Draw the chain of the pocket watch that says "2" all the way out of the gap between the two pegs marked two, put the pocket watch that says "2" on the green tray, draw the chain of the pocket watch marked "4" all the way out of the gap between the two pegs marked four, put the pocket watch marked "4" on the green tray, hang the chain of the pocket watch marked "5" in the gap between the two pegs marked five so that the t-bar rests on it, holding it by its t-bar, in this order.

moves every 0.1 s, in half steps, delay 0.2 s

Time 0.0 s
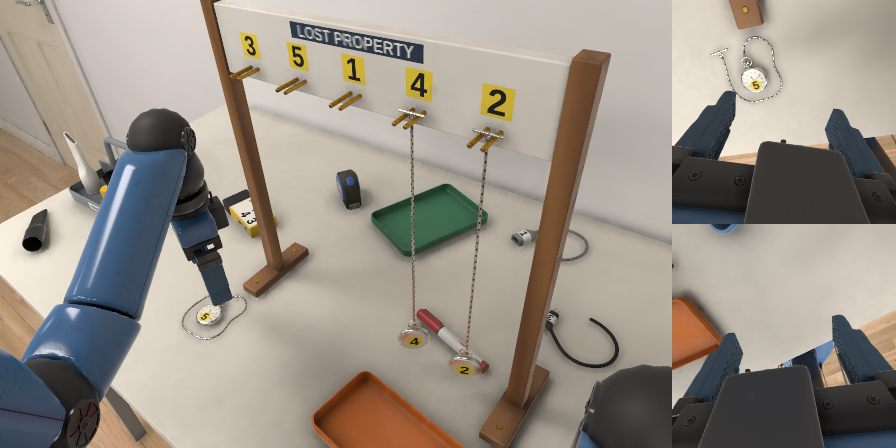C540 R536630286500600500549500413094e495588220 L437630382500600500549500413094e424594307

hold
L505502494503498497500
L514506483504494493500
L523512470508490488500
L529516459510486485500
L536520449514484480500
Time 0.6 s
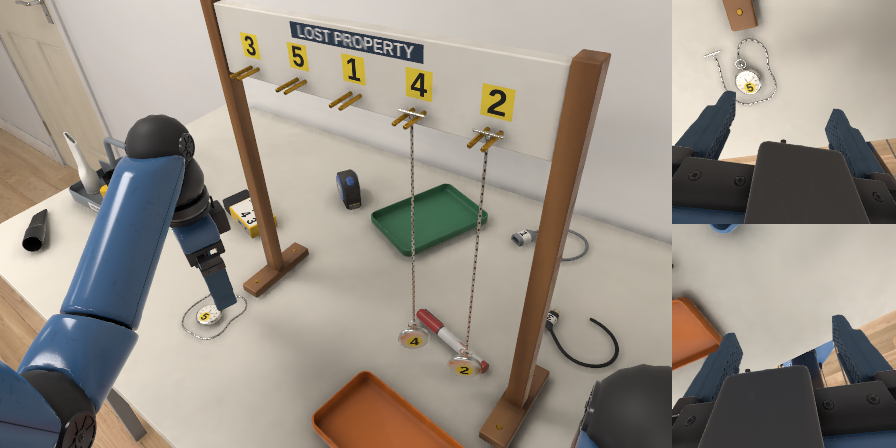C540 R536630287500600500549500413094e495588220 L439631381503600501551500414094e424595305

L541522440517482477500
L539522439517480477500
L534520445515482479500
L528518455514486483500
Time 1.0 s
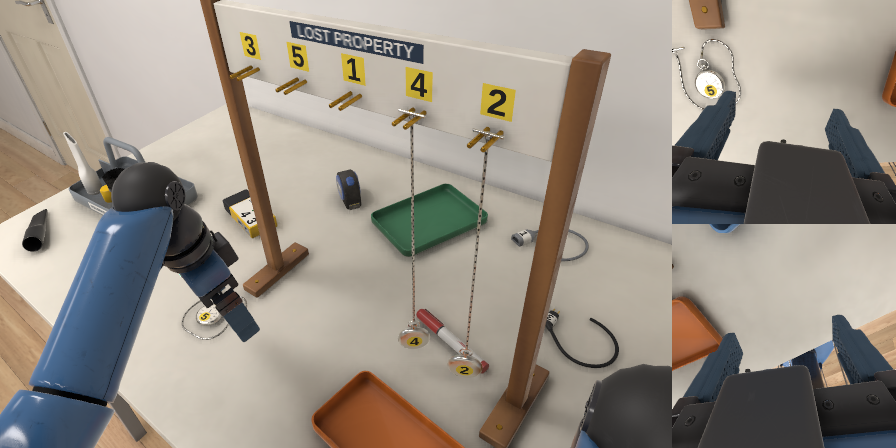C540 R536630287500600500549500413094e495588220 L448635368517597515562501422094e421599288

L521514466512488486500
L511508481506494492500
L504504493503498497500
hold
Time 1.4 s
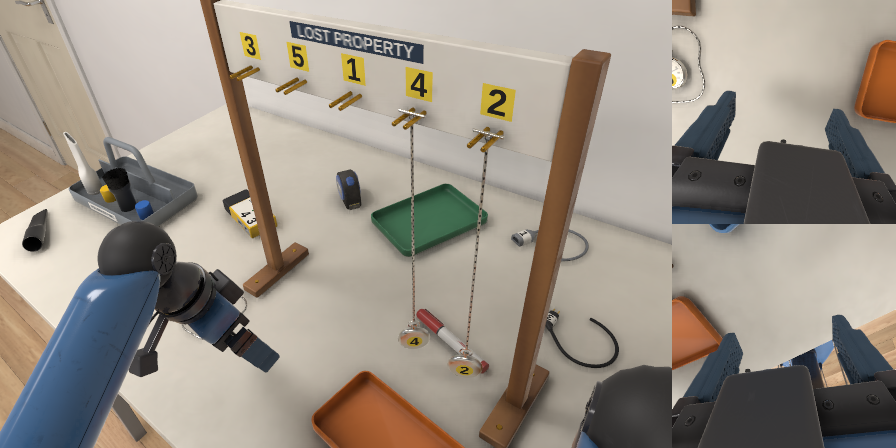C540 R536630286500600500549500413094e495588220 L453639359526593526570500429094e417600270

hold
hold
L498498499 B500502498
B498506493
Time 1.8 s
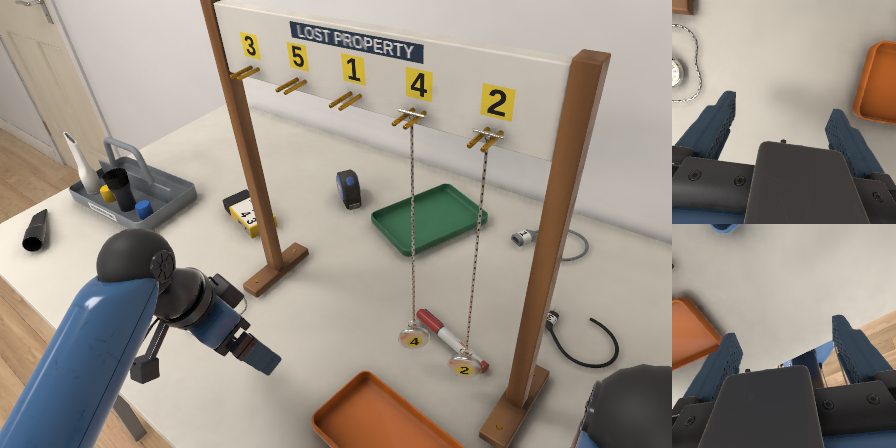C540 R536630287500600500549500413094e495588220 L453639359527593527571500429094e416600268

B496512487
B495519481
B494525475
B493530469
